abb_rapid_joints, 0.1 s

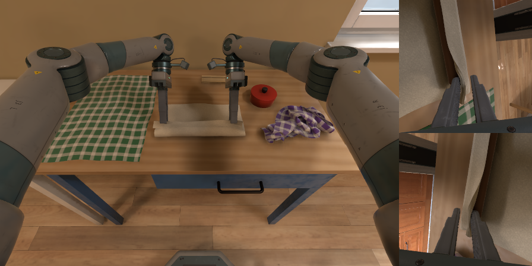R joints 87 13 -103 51 -60 109 -51, 614 -126 901, -64 -1 -77, 77 0 -64, 20. L joints 87 14 -102 52 -60 109 -51, 613 134 901, -64 0 -77, -77 0 64, 20. Torso joints 689. Base. Head 0 50. Camera 135 0 1408, 63 0 -77, 0 -100 0
T_ROB_R: MoveAbsJ [86.8,12.6,-102.9,50.9,-59.6,109.1,-50.8], vmax, fine, tool0;
T_ROB_R: g_MoveTo 20.2;
T_ROB_L: MoveAbsJ [86.6,13.7,-102.1,51.7,-60.0,109.3,-50.8], vmax, fine, tool0;
T_ROB_L: g_MoveTo 19.7;
Set_torso [688.6];
Set_base [0.0,0.0,0.0];
Set_head [0.0,50.4];

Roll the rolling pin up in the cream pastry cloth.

T_ROB_R: MoveAbsJ [87.2,13.2,-103.2,52.6,-58.8,108.7,-49.9], vmax, fine, tool0;
T_ROB_R: g_MoveTo 30.2;
T_ROB_L: MoveAbsJ [87.4,14.4,-103.4,53.5,-58.6,108.4,-50.1], vmax, fine, tool0;
T_ROB_L: g_MoveTo 46.7;
Set_torso [689.7];
Set_head [-0.1,50.5];
